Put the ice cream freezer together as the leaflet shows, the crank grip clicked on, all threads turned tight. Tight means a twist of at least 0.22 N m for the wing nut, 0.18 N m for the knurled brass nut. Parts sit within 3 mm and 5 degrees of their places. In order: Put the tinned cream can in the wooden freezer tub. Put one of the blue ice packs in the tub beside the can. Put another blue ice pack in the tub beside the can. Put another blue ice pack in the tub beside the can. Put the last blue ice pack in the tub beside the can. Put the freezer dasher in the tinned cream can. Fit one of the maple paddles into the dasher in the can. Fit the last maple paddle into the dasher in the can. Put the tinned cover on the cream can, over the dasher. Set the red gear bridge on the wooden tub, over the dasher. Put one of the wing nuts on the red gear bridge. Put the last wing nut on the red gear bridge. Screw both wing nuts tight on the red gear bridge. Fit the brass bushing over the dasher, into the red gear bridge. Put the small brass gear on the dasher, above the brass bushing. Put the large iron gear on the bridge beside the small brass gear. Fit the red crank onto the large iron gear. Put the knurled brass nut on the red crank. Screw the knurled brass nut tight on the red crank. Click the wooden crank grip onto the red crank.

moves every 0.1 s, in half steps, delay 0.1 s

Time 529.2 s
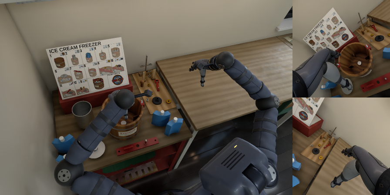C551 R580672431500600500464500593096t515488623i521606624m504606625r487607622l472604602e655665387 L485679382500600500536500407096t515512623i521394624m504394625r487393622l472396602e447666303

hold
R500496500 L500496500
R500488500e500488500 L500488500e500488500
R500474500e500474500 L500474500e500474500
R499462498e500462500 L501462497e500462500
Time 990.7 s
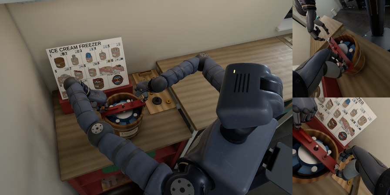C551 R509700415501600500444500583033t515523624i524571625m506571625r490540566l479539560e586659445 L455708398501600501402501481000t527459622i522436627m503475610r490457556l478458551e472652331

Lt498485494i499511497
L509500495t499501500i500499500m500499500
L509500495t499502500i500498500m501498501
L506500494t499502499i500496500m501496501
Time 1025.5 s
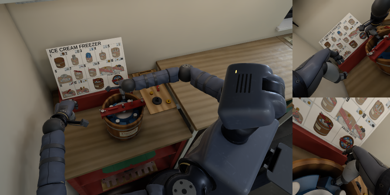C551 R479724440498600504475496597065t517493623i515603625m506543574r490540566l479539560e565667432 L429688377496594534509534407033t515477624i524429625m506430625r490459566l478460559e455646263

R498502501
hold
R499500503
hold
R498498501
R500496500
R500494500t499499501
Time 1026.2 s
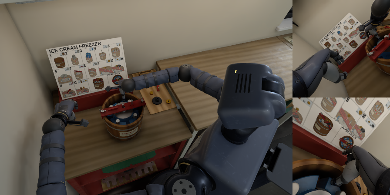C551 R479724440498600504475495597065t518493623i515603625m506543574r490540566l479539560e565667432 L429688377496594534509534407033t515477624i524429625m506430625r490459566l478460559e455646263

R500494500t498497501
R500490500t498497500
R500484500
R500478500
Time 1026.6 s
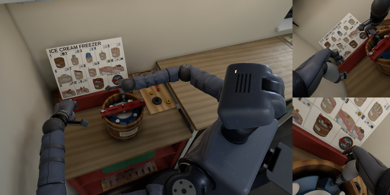C551 R479722440498600505475495597068t516490624i515603625m506543574r490540566l479539560e565666433 L428688377496594534509534407033t515477624i524429625m506430625r490459566l478460559e455646263

R500476500
R500484500t499500500
R500494500
hold
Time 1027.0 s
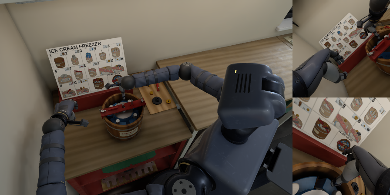C551 R479719440498600505475495597068t516490623i515603625m506543574r490540566l479539560e565665433 L428688377496594534509534407033t515477624i524429625m506430625r490459566l478460559e455646263

hold
R500474500e497482505
R499450498e499470509
R496448493499492503500
R488462483496484506500
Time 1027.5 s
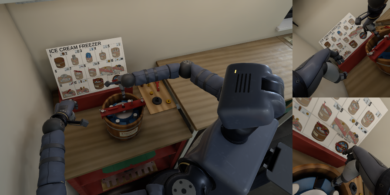C551 R479712440498600505474495596068t515490623i515603625m506543574r490540566l479539560e565661435 L428688377496594534509534407033t515477624i524429625m506430625r490459566l478460559e455646263

R480476477493476511500
R471486472492468513500
R470492468491466516500
R470492468491466516500
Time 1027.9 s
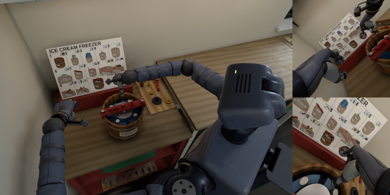C551 R473707434490599498456497590068t515490623i515603625m506543574r490540566l479539560e568661436 L429688377496594534509534407033t515477624i524429625m506430625r490459566l478460559e455646263

R472494467492466515500
R473494469492466515500
R474496473490466514500e515502508
R474496473490466514500
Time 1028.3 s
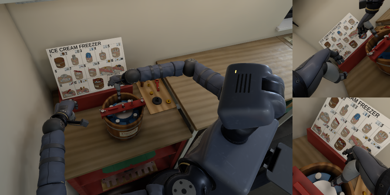C551 R467706428481598490437496578068t515490623i515603625m506543574r490540566l479539560e570662437 L429688377496594534509534407033t515477624i524429625m506430625r490459566l478460559e455646263

R471496470490466514500
R465498465487468511500
R463496464487468511500
R465500465487466511500
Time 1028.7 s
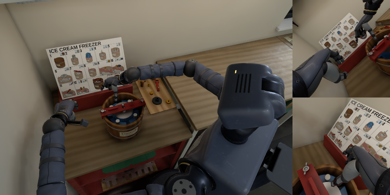C551 R461705421477594476420495560068t515490623i515603625m506543574r490540566l479539560e570663437 L429688377496594534509534407033t515477624i524429625m506430625r490459566l478460559e455646263

R468502468486464509500
R468500468484466508500
R466500469484466508500
R466504469485466507500
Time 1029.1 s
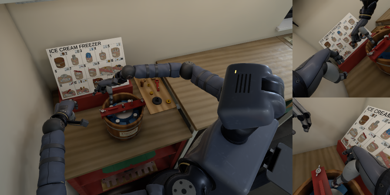C551 R452705412479589458407495536068t515490623i515603625m506543574r490540566l479539560e564666432 L429688377496594534509534407033t515477624i524429625m506430625r490459566l478460559e455646263

R475512477489474504500
R486522484492484503500
R496516493
hold
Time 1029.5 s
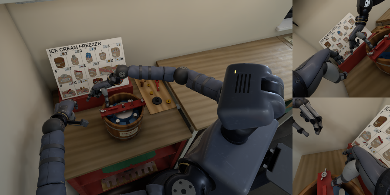C551 R448707408485585449402495521068t515490623i515603625m506543574r490540566l479539560e559669428 L428688377496594534509534407033t515477624i524429625m506430625r490459566l478460559e455646263

hold
R500500500
R499502503
R496512512
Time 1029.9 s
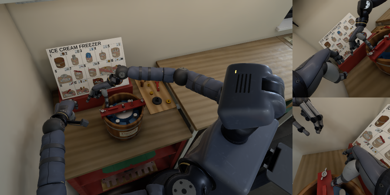C551 R448708407484585449402494520068t515490623i515603625m506543574r490540566l479539560e559669427 L429688377496594534509534407033t515477624i524429625m506430625r490459566l478460559e455646263

R494522521502498499500
R496532514
R501536502500500500500
R503538495
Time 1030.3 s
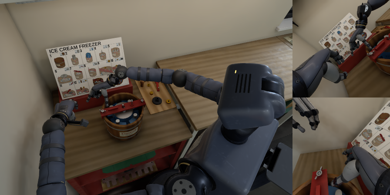C551 R447712410485585449402494519068t515490623i515603625m506543574r490540566l479539560e557671425 L429688377496594534509534407033t515477624i524429625m506430625r490459566l478460559e455646263

R503538491
R504534488
R505528490
R504520492e502504499
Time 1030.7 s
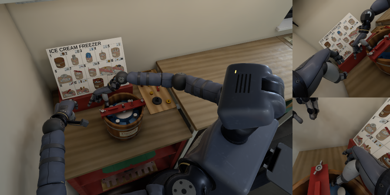C551 R448721408485585449402494520068t515490623i515603625m506543574r490540566l479539560e558676423 L428688377496594534509534407033t515477624i524429625m506430625r490459566l478460559e455646263

R503514495
R502510499
R502508499
R502506499
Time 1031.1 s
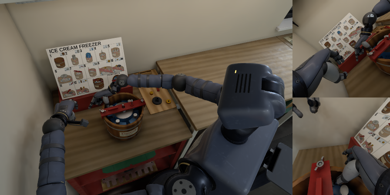C551 R448724408485585449402494520068t515490623i515603625m506543574r490540566l479539560e558676423 L428688377496594534509534407033t515477624i524429625m506430625r490459566l478460559e455646263

R504508499
hold
R502508499
hold
R503506501
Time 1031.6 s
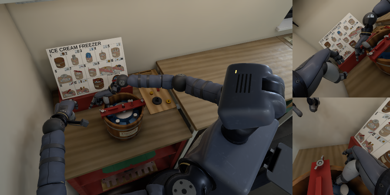C551 R448724408485585449402495520069t517489623i515603625m506543574r490540566l479539560e558676423 L429688377496594534509534407033t515477624i524429625m506430625r490459566l478460559e455646263

R503506501t497501500
R503506503
R503506503t496500499
R504506505t495500499
hold
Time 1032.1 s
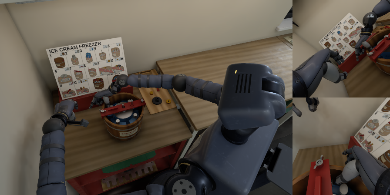C551 R449724408485585449402495520069t518490623i515603625m506543574r490540566l479539560e558676423 L429688377496594534509534407033t515477624i524429625m506430625r490459566l478460559e455646263

R502506506t494502500
Rt494504500
Rt493505501
hold
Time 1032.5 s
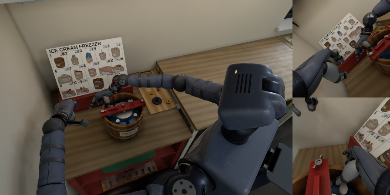C551 R449725409485585449402495520069t518489623i515603625m506543574r490540566l479539560e558676423 L429688377496594534509534407033t515477624i524429625m506430625r490459566l478460559e455646263

Rt493505501
R501506502t493505500
Rt493505500
Rt493504500
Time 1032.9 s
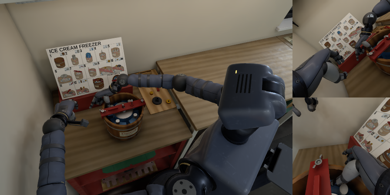C551 R449724409486585449402495520068t516490623i515603625m506543574r490540566l479539560e559676423 L429688377496594534509534407033t515477624i524429625m506430625r490459566l478460559e455646263

hold
hold
hold
hold
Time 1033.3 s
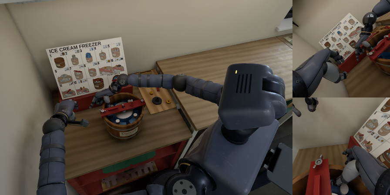C551 R449724409486585449402495520067t515491623i515603625m506543574r490540566l479539560e559676423 L429688377496594534509534407033t515477624i524429625m506430625r490459566l478460559e455646263

hold
hold
hold
hold
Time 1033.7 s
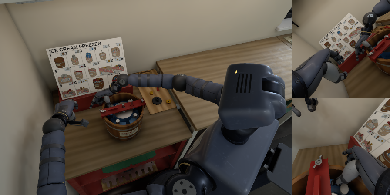C551 R449724409486585449402495520066t515492623i515603625m506543574r490540566l479539560e559676423 L429688377496594534509534407033t515477624i524429625m506430625r490459566l478460559e455646263

hold
hold
hold
hold
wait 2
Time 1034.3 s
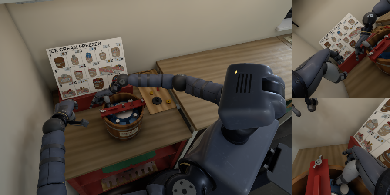C551 R449724409486585449402495520066t515493623i515603625m506543574r490540566l479539560e558676423 L429688377496594534509534407033t515477624i524429625m506430625r490459566l478460559e455646263

hold
hold
hold
hold
Rt495502500
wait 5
R503510501t496502500
hold
R503510503
hold
hold
hold
R501508502
hold
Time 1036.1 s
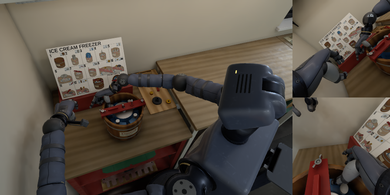C551 R449724409486585449402495520065t516493623i515603625m506543574r490540566l479539560e559676423 L429688377496594534509534407033t515477624i524429625m506430625r490459566l478460559e455646263

R501506502
R501504502
hold
R500502500
R500502500
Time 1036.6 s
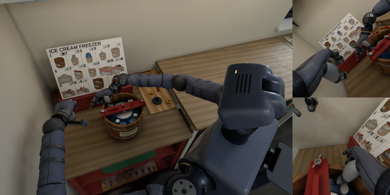C551 R449724409486585449402495520065t515493623i515603625m506543574r490540566l479539560e559676423 L429688377496594534509534407033t515477624i524429625m506430625r490459566l478460559e455646263

R500500500
Rt498501500
R499498503
R499496503t499501500
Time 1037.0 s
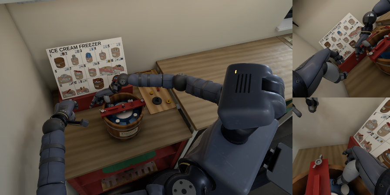C551 R449724409485585449402495520065t513493623i515603625m506543574r490540566l479539560e559676423 L429688377496594534509534407033t515477624i524429625m506430625r490459566l478460559e455646263

R499492503t500501500
R499484504t502497501
R498480507t503496500
R497484505
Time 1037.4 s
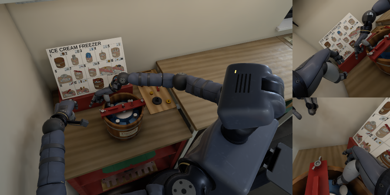C551 R449721410485585449402494520067t514491624i515603625m506543574r490540566l479539560e559675424 L428688377496594534509534407033t515477624i524429625m506430625r490459566l478460559e455646263

R499494503t501498500
hold
hold
R496490495
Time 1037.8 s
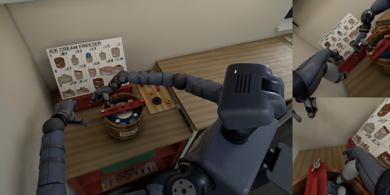C551 R449720411485585449402494520069t515489623i515603625m506543574r490540566l479539560e559675424 L428688377496594534509534407033t515477624i524429625m506430625r490459566l478460559e455646263

R492478494
R494468500
R499468511502502499500
R512476523508510493500
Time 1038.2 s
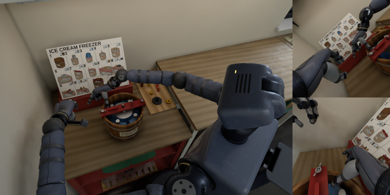C551 R447715410485585449402494520069t515489623i515603625m506543574r490540566l479539560e558673424 L428688377496594534509534407033t515477624i524429625m506430625r490459566l478460559e455646263

R527492535513518489500
R531498540515520489500e529470535
R531500540514522487500
R531498540514522487500
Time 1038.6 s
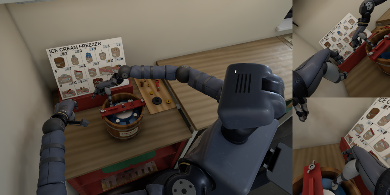C551 R453713418486590460405499532069t515489623i515603625m506543574r490540566l479539560e562668430 L429688377496594534509534407033t515477624i524429625m506430625r490459566l478460559e455646263

R531500540516520486500
R527500537514518487500
R524500532513516489500
R515500520508510493500
